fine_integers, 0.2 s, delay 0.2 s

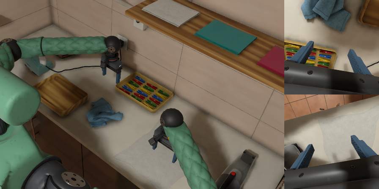R 572 -295 209, 0 0 -100, 1 100 0, 93. L 808 221 185, 0 0 -100, 2 100 0, 86. Base. Camera -224 -679 1340, 61 41 -68, 62 -78 8
57174,-29468,20932,-233,-31376,-6,9283,80797,22134,18501,-235,-31380,-37,8635,0,0,0

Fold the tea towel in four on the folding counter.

58537,-30107,20036,-2286,-31264,-23,4041,80200,19457,18306,-2288,-31277,-60,4037,0,0,0
